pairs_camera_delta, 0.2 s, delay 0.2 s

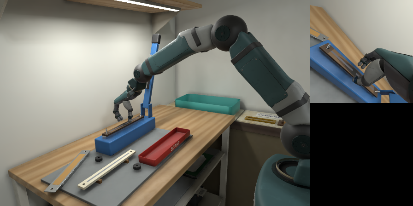R -134 69 984, 8 94 34, -85 -11 51, 38, tips 15 21 124, 23 73 125, 7 73 126. Base. Camera 435, -4 -96 -26

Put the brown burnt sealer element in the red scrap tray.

position x=+1 y=+17 z=+5 rotation rx=-0.3 ry=+0.1 rz=-0.4 grip=-1 thumb thumb_x=+0 thumb_y=+3 thumb_z=+0 index index_x=+0 index_y=-3 index_z=+0 middle middle_x=+0 middle_y=-3 middle_z=+0 | base forward=+0 left=+0 turn_left=+0.0
